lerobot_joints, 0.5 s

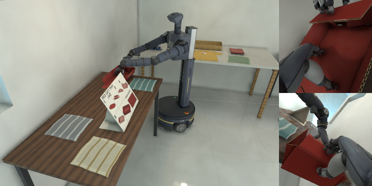R joints 47 42 -58 95 92 -22 -33, 608 -64 865, 36 49 -80, 46 65 61, 54, tips 15 11 124, 21 82 125, 4 77 125, -12 83 122, -27 85 109. L joints 73 13 -76 37 104 -59 -58, 695 65 795, 1 -3 -100, -33 94 -3, 96, tips 16 11 122, 21 -105 125, 5 -106 125, -13 -107 121, -28 -104 102. Torso joints 615. Base. Camera 919 1998 1703, -19 -85 -50, -97 22 -1
{"right_j1.pos": 47.3, "right_j2.pos": 42.3, "right_j3.pos": -57.6, "right_j4.pos": 94.8, "right_j5.pos": 91.5, "right_j6.pos": -22.1, "right_j7.pos": -33.3, "right_grip.pos": 56, "right_thumb_x.pos": 14.8, "right_thumb_y.pos": 10.7, "right_thumb_z.pos": 124.0, "right_index_x.pos": 21.0, "right_index_y.pos": 82.0, "right_index_z.pos": 125.3, "right_middle_x.pos": 3.9, "right_middle_y.pos": 76.6, "right_middle_z.pos": 125.0, "right_ring_x.pos": -12.2, "right_ring_y.pos": 83.1, "right_ring_z.pos": 121.5, "right_little_x.pos": -27.0, "right_little_y.pos": 84.7, "right_little_z.pos": 109.5, "left_j1.pos": 73.5, "left_j2.pos": 12.8, "left_j3.pos": -75.7, "left_j4.pos": 37.4, "left_j5.pos": 104.0, "left_j6.pos": -58.9, "left_j7.pos": -57.8, "left_grip.pos": 100, "left_thumb_x.pos": 15.9, "left_thumb_y.pos": 11.3, "left_thumb_z.pos": 122.5, "left_index_x.pos": 20.6, "left_index_y.pos": -104.6, "left_index_z.pos": 124.6, "left_middle_x.pos": 4.6, "left_middle_y.pos": -105.6, "left_middle_z.pos": 125.2, "left_ring_x.pos": -12.6, "left_ring_y.pos": -106.9, "left_ring_z.pos": 121.1, "left_little_x.pos": -27.8, "left_little_y.pos": -104.4, "left_little_z.pos": 102.2, "t1.pos": 615.2, "forward.pos": 0.0, "left.pos": 0.0, "turn_left.pos": 0.0}

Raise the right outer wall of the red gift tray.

{"right_j1.pos": 47.3, "right_j2.pos": 41.9, "right_j3.pos": -57.6, "right_j4.pos": 94.1, "right_j5.pos": 92.0, "right_j6.pos": -22.4, "right_j7.pos": -33.7, "right_grip.pos": 57, "right_thumb_x.pos": 14.7, "right_thumb_y.pos": 10.8, "right_thumb_z.pos": 124.0, "right_index_x.pos": 20.9, "right_index_y.pos": 82.3, "right_index_z.pos": 125.3, "right_middle_x.pos": 4.3, "right_middle_y.pos": 79.2, "right_middle_z.pos": 124.5, "right_ring_x.pos": -12.3, "right_ring_y.pos": 82.9, "right_ring_z.pos": 121.5, "right_little_x.pos": -27.1, "right_little_y.pos": 84.7, "right_little_z.pos": 109.5, "left_j1.pos": 73.0, "left_j2.pos": 12.3, "left_j3.pos": -75.6, "left_j4.pos": 36.2, "left_j5.pos": 104.2, "left_j6.pos": -58.8, "left_j7.pos": -58.5, "left_grip.pos": 100, "left_thumb_x.pos": 17.9, "left_thumb_y.pos": 8.4, "left_thumb_z.pos": 123.4, "left_index_x.pos": 20.6, "left_index_y.pos": -106.1, "left_index_z.pos": 123.3, "left_middle_x.pos": 4.0, "left_middle_y.pos": -105.1, "left_middle_z.pos": 126.0, "left_ring_x.pos": -12.7, "left_ring_y.pos": -106.7, "left_ring_z.pos": 121.2, "left_little_x.pos": -27.7, "left_little_y.pos": -104.4, "left_little_z.pos": 102.3, "t1.pos": 614.8, "forward.pos": 0.0, "left.pos": 0.0, "turn_left.pos": 0.0}
